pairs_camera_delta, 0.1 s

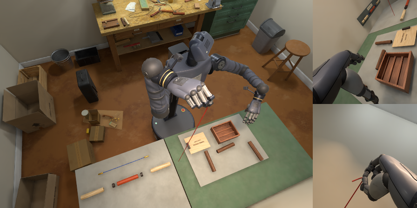R 159 12 530, 60 76 22, 43 -8 -90, 0, tips 17 41 107, 19 51 108, 6 45 63, -10 43 56, -22 42 51. L 647 89 1235, -11 68 72, 41 -63 66, 96, tips 15 12 123, 21 -106 124, 4 -106 125, -13 -107 122, -28 -104 102. Base. Camera 2170, 0 -50 -87

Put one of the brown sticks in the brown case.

R: position x=+0 y=+0 z=+0 grip=+1 thumb thumb_x=+4 thumb_y=+21 thumb_z=-16 index index_x=+4 index_y=-18 index_z=-14 middle middle_x=+0 middle_y=+0 middle_z=+1 ring ring_x=+0 ring_y=+0 ring_z=+0 little little_x=+0 little_y=+0 little_z=+0 | base forward=+0 left=+0 turn_left=+0.0
